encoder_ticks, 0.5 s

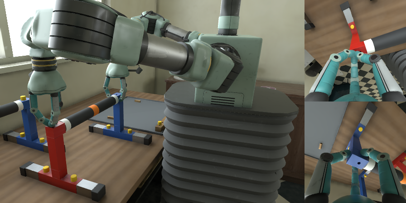R joints 111 16 -108 106 -98 86 157, 436 -23 989, 0 2 -100, 14 99 2, 30, tips 0 -21 146, 21 11 146, -21 12 146. L joints 117 55 -114 101 -108 102 -77, 483 334 1016, 1 0 -100, 4 -100 0, 0, tips 0 4 145, 7 -3 145, -3 -5 145. Torso joints 352. Base. Camera 50 830 1280, 25 -91 -32, -96 -27 2
3312,2235,820,3259,928,3029,3836,30,0,-21,146,21,11,146,-21,12,146,3377,2673,747,3200,820,3212,1175,0,0,4,145,7,-3,145,-3,-5,145,352,0,0,2048

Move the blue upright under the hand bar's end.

3313,2239,820,3264,927,3027,3837,40,0,-26,146,25,15,147,-26,14,146,3426,2664,747,3182,832,3266,1138,50,0,-25,122,-30,17,109,32,19,107,352,0,0,2048
